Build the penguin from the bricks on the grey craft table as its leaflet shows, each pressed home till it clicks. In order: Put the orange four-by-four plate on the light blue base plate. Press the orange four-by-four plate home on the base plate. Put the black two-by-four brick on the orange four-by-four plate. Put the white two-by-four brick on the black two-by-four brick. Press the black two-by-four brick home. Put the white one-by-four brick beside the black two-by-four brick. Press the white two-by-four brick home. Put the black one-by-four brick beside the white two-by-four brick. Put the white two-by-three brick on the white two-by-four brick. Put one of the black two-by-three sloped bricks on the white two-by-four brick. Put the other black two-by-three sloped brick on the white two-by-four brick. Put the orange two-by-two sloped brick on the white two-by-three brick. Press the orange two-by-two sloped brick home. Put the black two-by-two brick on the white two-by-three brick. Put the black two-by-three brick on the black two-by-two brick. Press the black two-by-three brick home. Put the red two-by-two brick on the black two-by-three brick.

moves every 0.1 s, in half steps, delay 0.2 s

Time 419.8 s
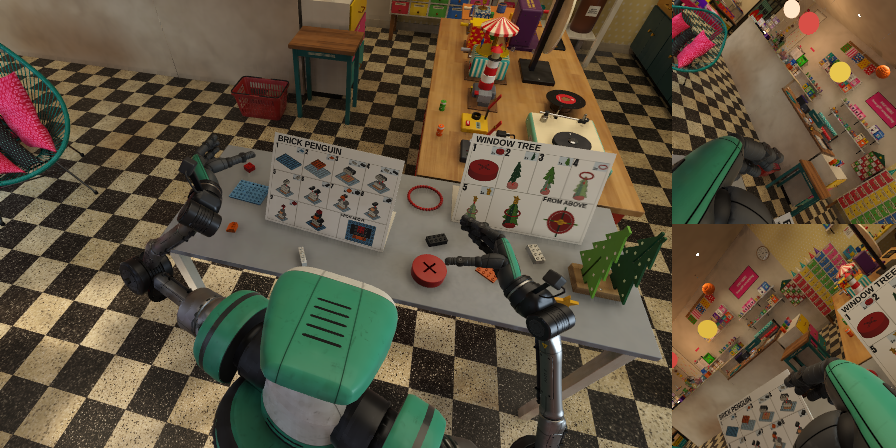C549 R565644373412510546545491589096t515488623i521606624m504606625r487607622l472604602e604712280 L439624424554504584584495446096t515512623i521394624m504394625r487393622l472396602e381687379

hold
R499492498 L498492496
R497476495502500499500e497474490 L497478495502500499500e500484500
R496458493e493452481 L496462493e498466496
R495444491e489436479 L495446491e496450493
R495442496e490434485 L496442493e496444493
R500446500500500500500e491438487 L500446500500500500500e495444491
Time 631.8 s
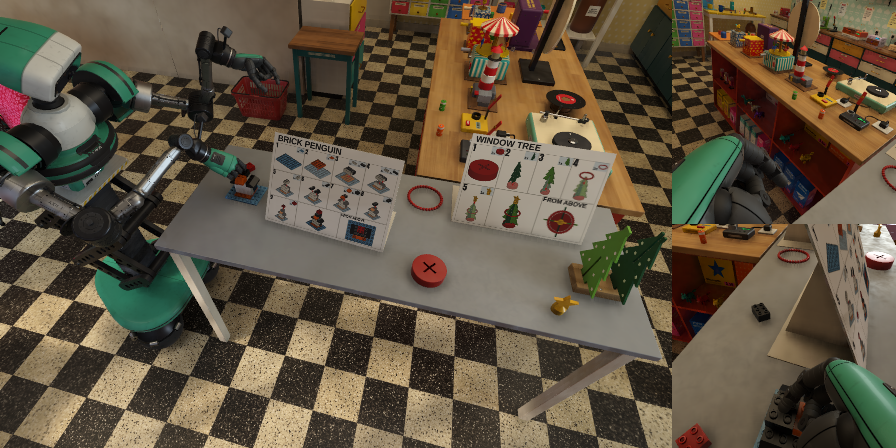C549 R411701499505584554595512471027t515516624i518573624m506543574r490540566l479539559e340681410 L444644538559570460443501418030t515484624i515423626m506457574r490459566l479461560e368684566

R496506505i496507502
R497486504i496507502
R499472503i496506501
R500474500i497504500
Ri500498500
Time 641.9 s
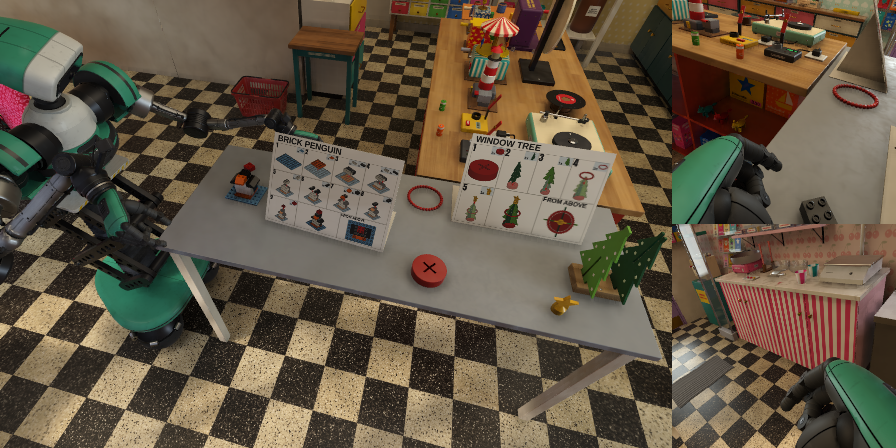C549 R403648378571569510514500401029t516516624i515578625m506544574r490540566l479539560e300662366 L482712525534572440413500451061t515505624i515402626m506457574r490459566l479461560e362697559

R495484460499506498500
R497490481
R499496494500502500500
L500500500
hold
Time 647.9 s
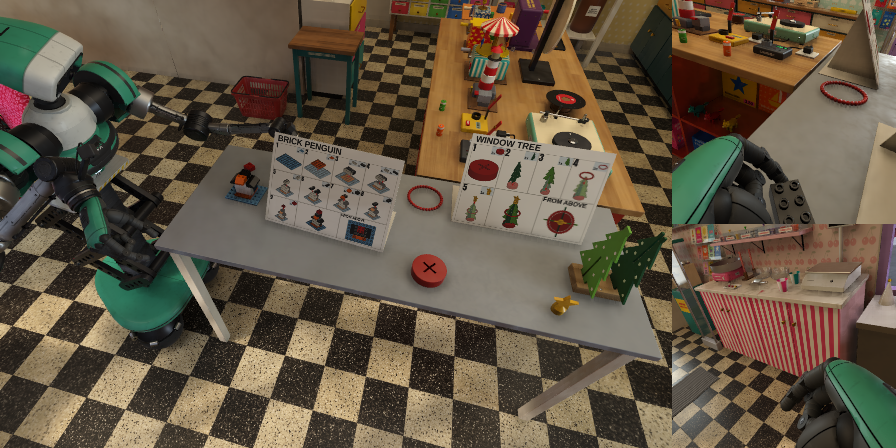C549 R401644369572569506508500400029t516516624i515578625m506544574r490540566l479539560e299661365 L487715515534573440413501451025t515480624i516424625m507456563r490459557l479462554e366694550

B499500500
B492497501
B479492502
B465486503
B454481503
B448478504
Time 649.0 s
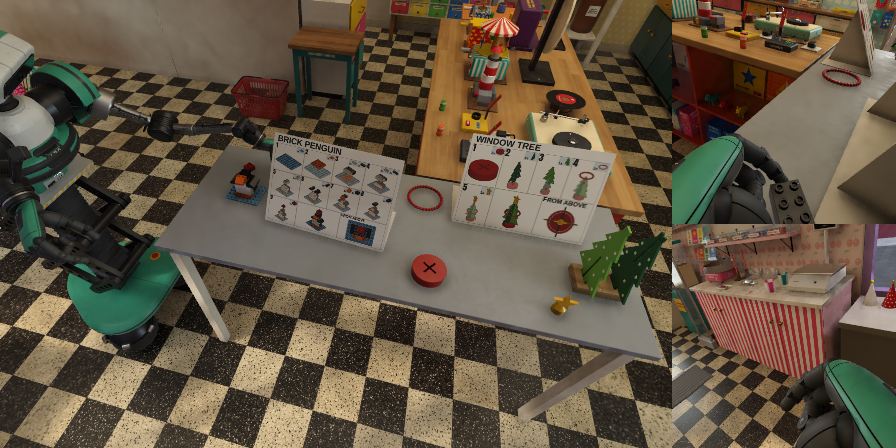C549 R368644367573569507510500400029t516516624i515578625m506544574r490540566l479539560e266661361 L451715515535572441413501450025t515480624i516424625m507456563r490459557l479462554e330694548

hold
hold
hold
hold
hold
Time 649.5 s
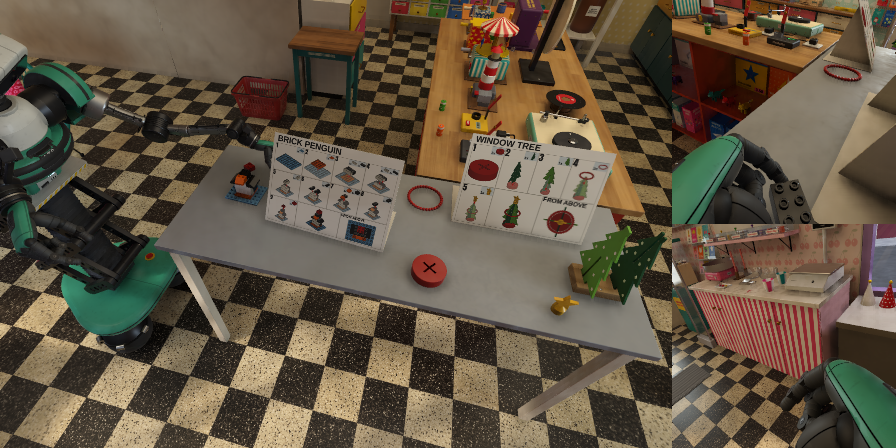C549 R367645366572569507510500401029t516516624i515578625m506544574r490540566l479539560e264661361 L449716515535573441414501450025t515480624i516424625m507456563r490459557l479462554e328694547

hold
hold
L495482498500496500500
L486456494500490500500
L477432490500482500500
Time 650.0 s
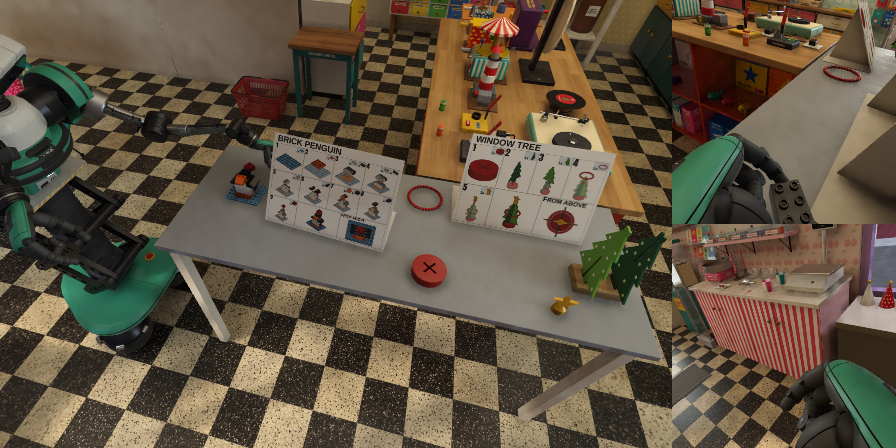C549 R367645366572569507510500401029t516516624i515578625m506544574r490540566l479539560e264661361 L449714514536573441414501449025t515480624i516424625m507456563r490459557l479462554e327695547

L469422484498474501500
L464418483498468501500
L459420478499464503500
L453426475501462502500
L447436471500462500500
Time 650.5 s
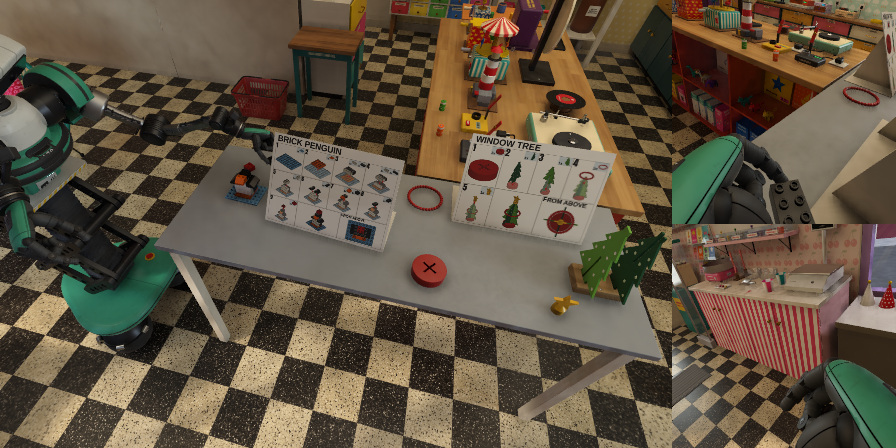C549 R366644366572569507510500401029t516516624i515578625m506544574r490540566l479539560e264661361 L441695511548572451429500430025t515480624i516424625m507456563r490459557l479462554e326697544

L436456468498462501500e498506470
L424478463498462501500e492510472
L413500460499462503500e491512482
L412516458499464503500e485516481
L425538465501470502500e480524479
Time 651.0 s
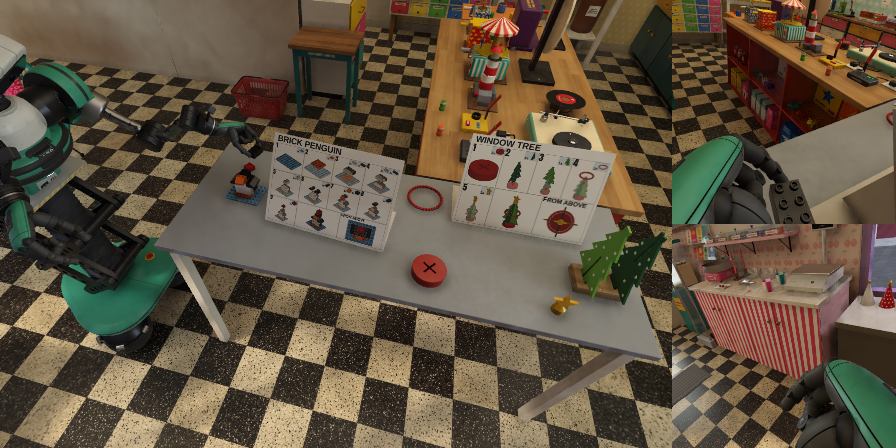C549 R366644366572569507510500401029t516516624i515578625m506544574r490540566l479539560e264660361 L424686503562572469457499410025t515480624i516424625m507456563r490459557l479462554e325699538

L445552472500478500500e475528482
L469556484
L490544494
L498524501
L500508500501500502500
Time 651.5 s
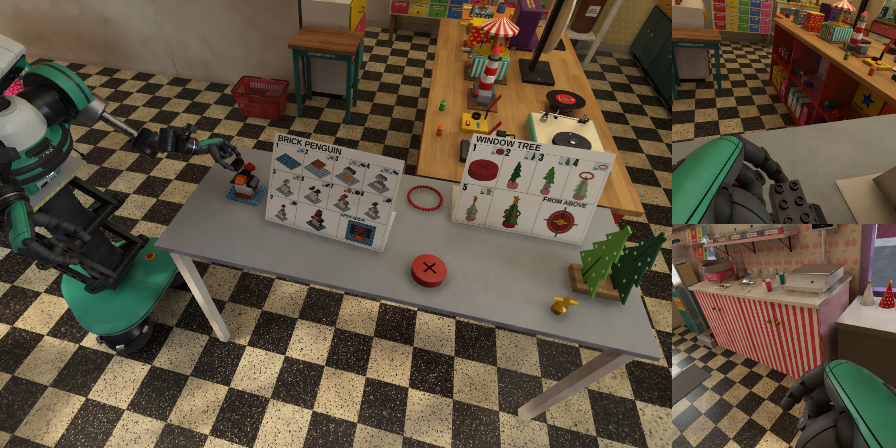C549 R366644366572569507510500401029t516516624i515578625m506544574r490540566l479539560e264661361 L412697498567572480472499404025t515480624i516424625m507456563r490459557l479462554e319705535

hold
hold
hold
hold
L508502498
L518504495
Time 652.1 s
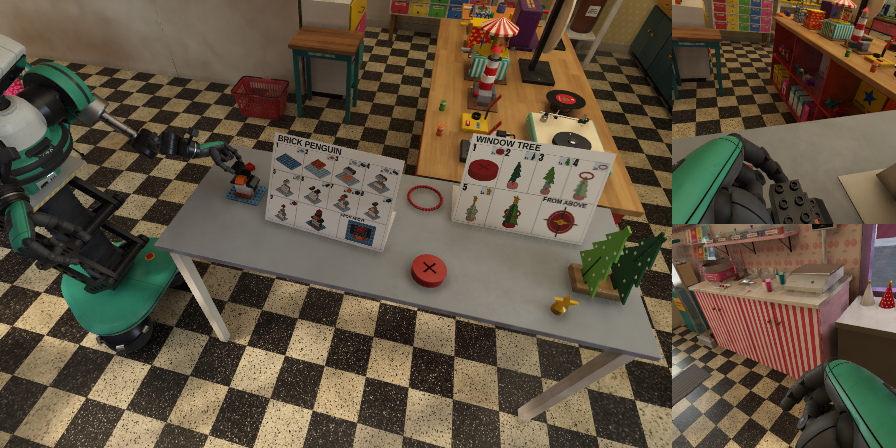C549 R366644366572569507510500401029t516516624i515578625m506544574r490540566l479539560e264660361 L412698498566572480472499404025t515480624i516424625m507456563r490459557l479462554e319705535

L520506494500498500500
L516506496
L510502497
hold
hold
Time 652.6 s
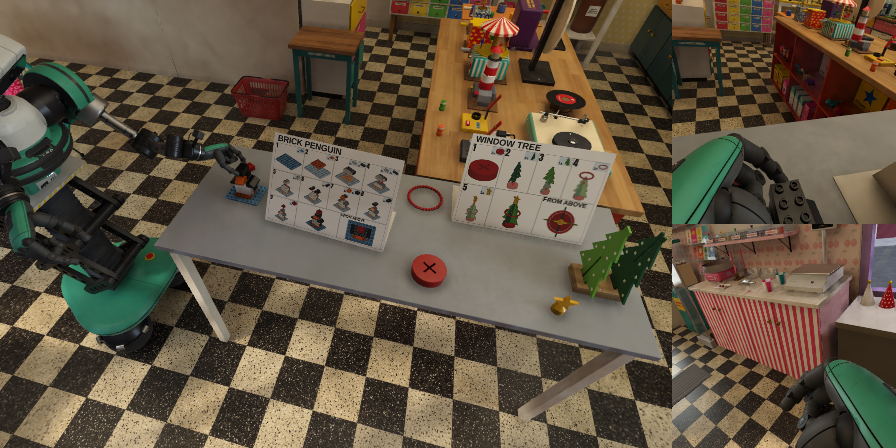C549 R366644366572569507510500400029t516516624i515578625m506544574r490540566l479539560e264661361 L416700497566572481473499404025t515480624i516424625m507456563r490459557l479462554e321704533

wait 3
L499500498501500502500
L499502498
L500502500
L498504501
L498504501
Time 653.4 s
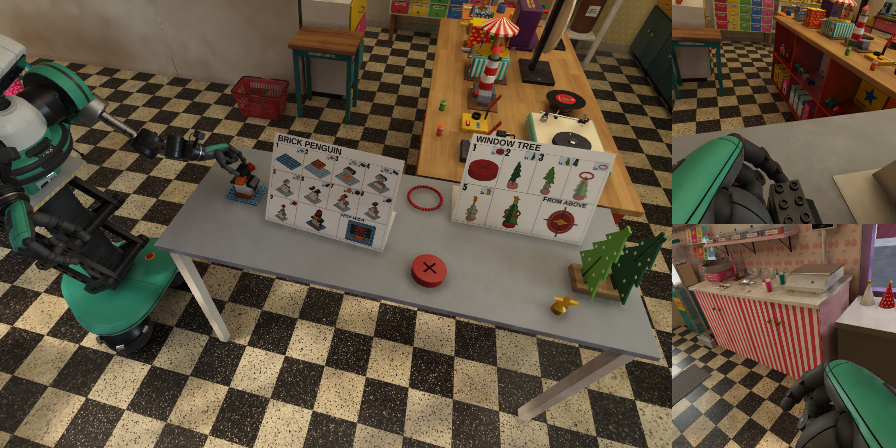C549 R366644366572569507510500401029t516516624i515578625m506544574r490540566l479539560e264661361 L416700497566573481473499404025t515480624i516424625m507456563r490459557l479462554e321703532

L500508500
L500510500
L500512500
L500516500
L500520500
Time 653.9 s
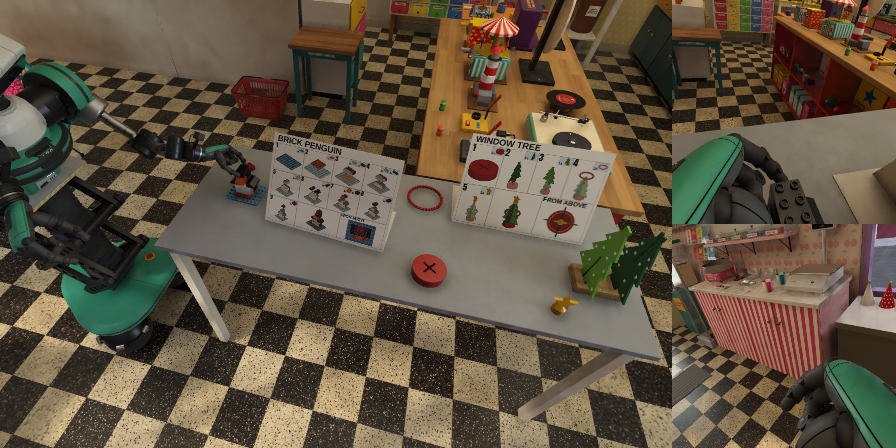C549 R366644366572569507510500401029t516516624i515578625m506544574r490540566l479539560e264660361 L416701497566572481473500404025t516480624i516424625m507456563r490459557l479462554e320704532

L500524500
L503528501
L503530501
L503530501
hold
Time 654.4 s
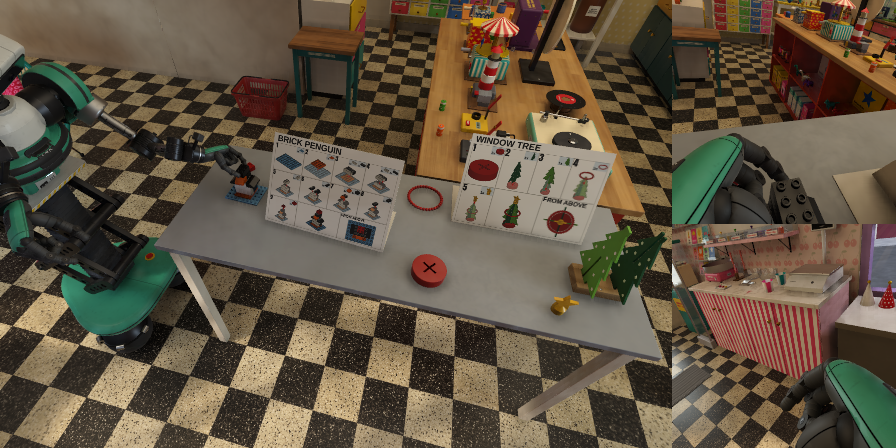C549 R366644366572569507510500401029t516516624i515578625m506544574r490540566l479539560e264660361 L416702497567571481472500404025t518480624i517424625m507456563r490459557l479462554e319705533

hold
L500520500499500503500t499482496i500518496l500500501
L500506500t499500500i501500500l500500501
L498500501500500500500t500501500i501499500l501500500
L500496500t499501500i500499500l501500500
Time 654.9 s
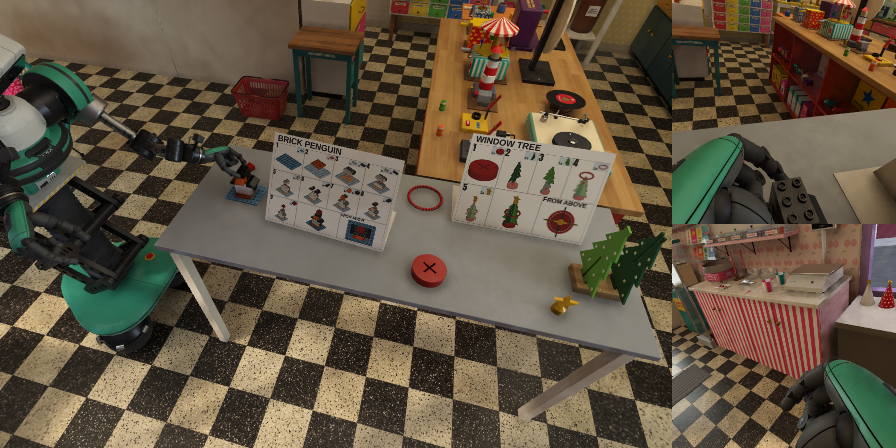C549 R366644366572569507510500401029t516516624i515578625m506544574r490540566l479539560e264661361 L416703497567571480472499404026t519480624i517423625m507456563r490459557l479462554e319705533

L500494500t500501500i500499500
L500494500t500502500i500498500
L498494501t499511499i499491500m500501504r500500502l500500501
L500494500t497510500i498491500m500501507r500501506l500500502
L500490500t497507500i498495500m500501507l500499504
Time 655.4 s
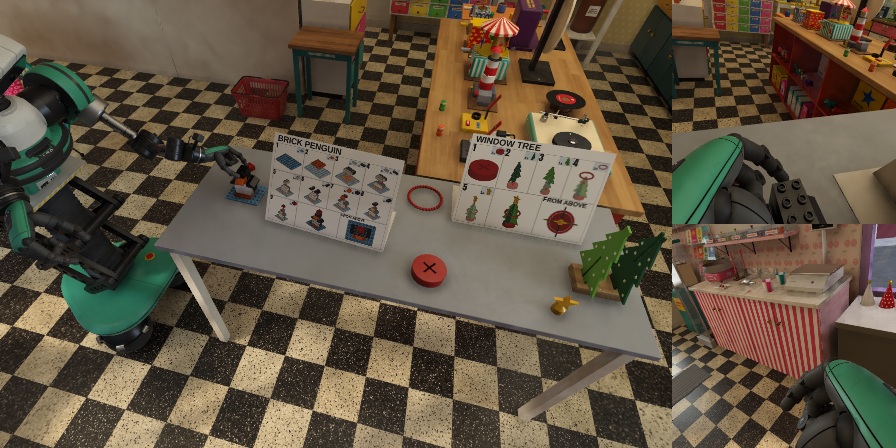C549 R366644366572569507510500401029t516516624i515578625m506544574r490540566l479539560e264660361 L415702497567571480472500404033t519485624i517418626m507456564r490459557l479462554e319705533

L500482500i499501500m500500506r500500503e508492503
L498472501t499500500i499502500r500500502l500499503e513488502
L500468500499500503500t499499500m500499503r500500502
L500472496497500506500r500500502
L499482489496500513500r500500502
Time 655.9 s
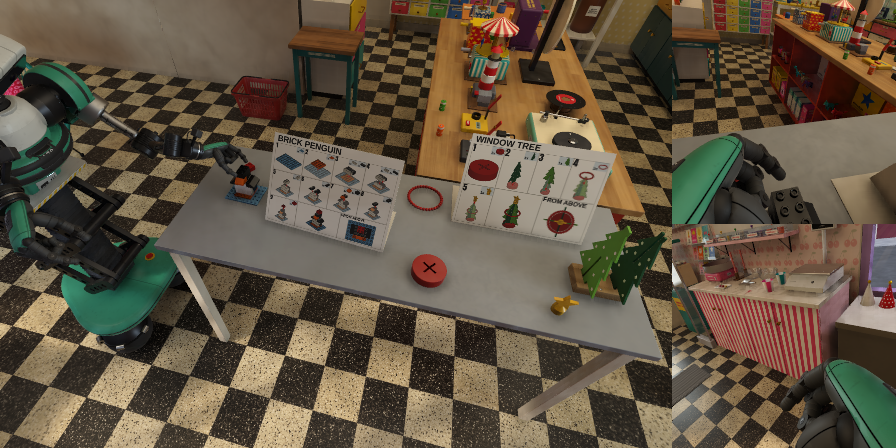C549 R366644366572569507510500401029t516516624i515578625m506544574r490540566l479539560e264661361 L416696497567572480472499404042t515492624i515414625m507457573r490460564l478461559e321703533

L497488481494502519500
L497492477494502523500
L497494472492502524500
L498496474492502524500
L498498479494502519500
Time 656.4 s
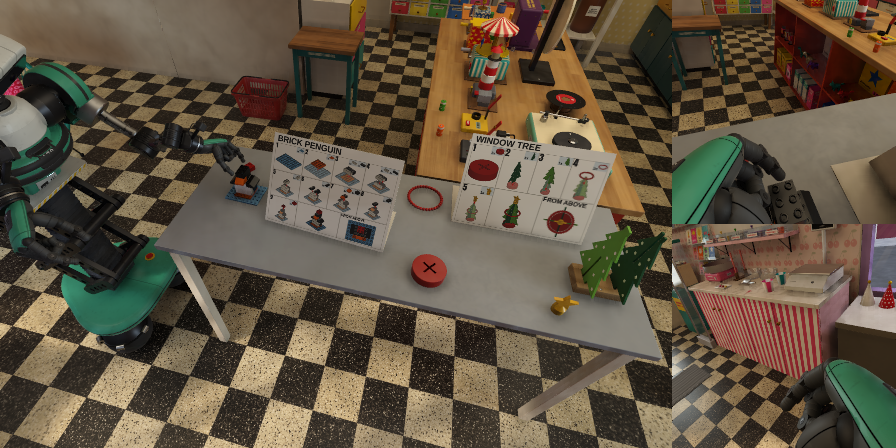C549 R366644366572569507510500400029t516516624i515578625m506544574r490540566l479539560e264661361 L414694492554581475472489405042t515492624i515414625m507456574r490460566l478461559e325697526

L497498486496502513500
hold
L499498498
hold
hold
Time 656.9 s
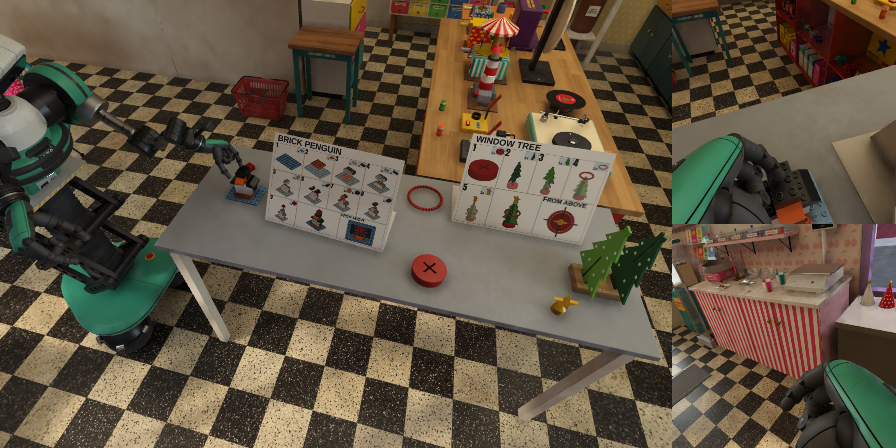C549 R366644366572569507510500401029t516516624i515578625m506544574r490540566l479539560e264661361 L414693488545585472472483405042t515492624i515414625m507456574r490460566l478461559e327693522

L500506500
L500512500
L500516500
L500516500
L500518500
L500522500
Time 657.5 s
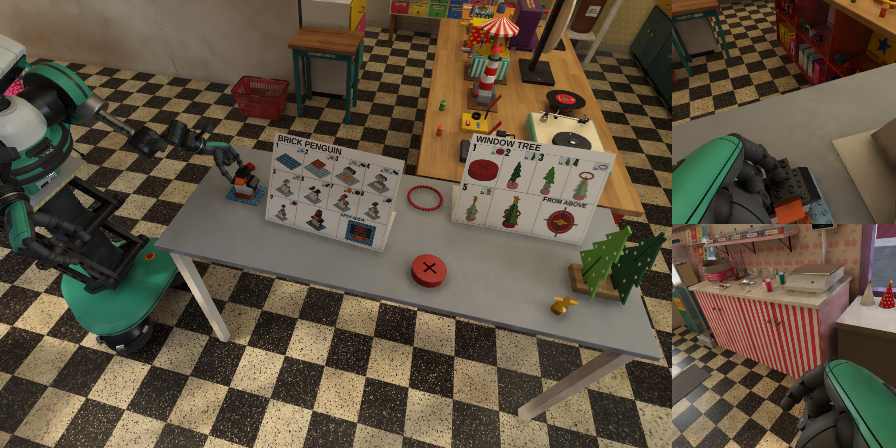C549 R366644366572569507510500401029t516516624i515578625m506544574r490540566l479539560e264661361 L414696488545585472472483405042t515492624i515414625m507456574r490460566l478461559e326694522

L502528499
L502534499
L504534498
L505530497i497499500
L505516497
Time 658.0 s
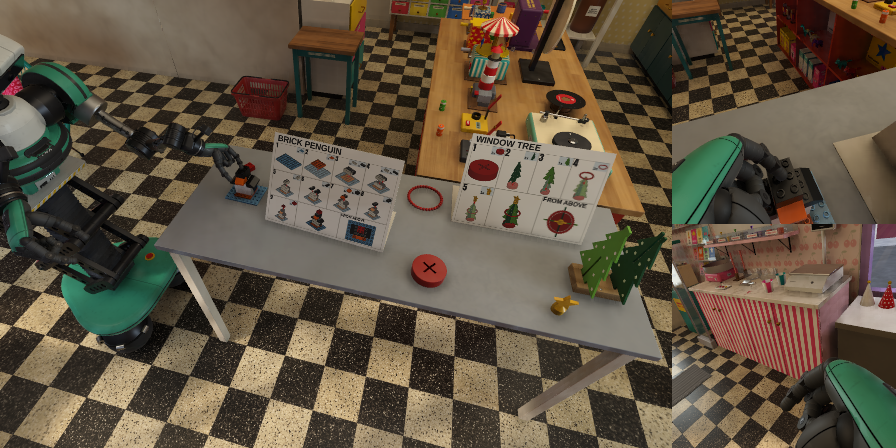C549 R365644366572569507510500401029t516516624i515578625m506544574r490540566l479539560e264661361 L413697489548584474473486405041t515492624i518415625m507456574r490460566l478461559e325696523

L504500495
L504482495i496499500
L502466499
L498470501
L498484501i501500500
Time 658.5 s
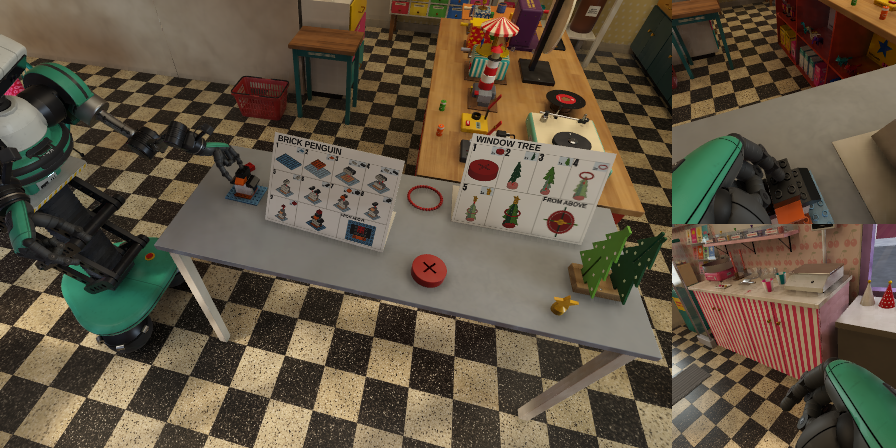C549 R367645366572569507510500401029t516516624i515578625m506544574r490540566l479539560e264661361 L414694488545585473473484405042t515492624i513414625m507456574r490460566l478461559e327693521

hold
hold
L500502500i501500500
hold
hold
